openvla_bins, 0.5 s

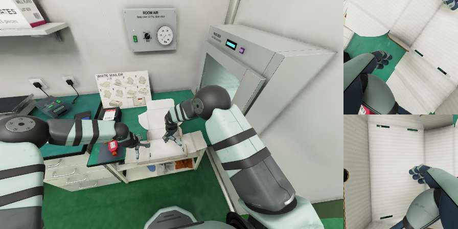R 12 181 687, 45 84 30, -61 5 79, 81, tips 13 -31 89, 18 110 90, 4 110 91, -11 111 88. L -186 200 667, 2 84 54, 9 54 -84, 81, tips 13 31 89, 18 -110 90, 3 -110 91, -10 -111 88. Base. Camera 1491, 0 -70 -72

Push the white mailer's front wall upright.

133 146 146 128 127 127 255 128 128 128 128 128 128 128 128 128 128 128 128 157 147 109 182 132 138 255 128 128 128 128 128 128 128 128 128 128 128 128 128 128 128
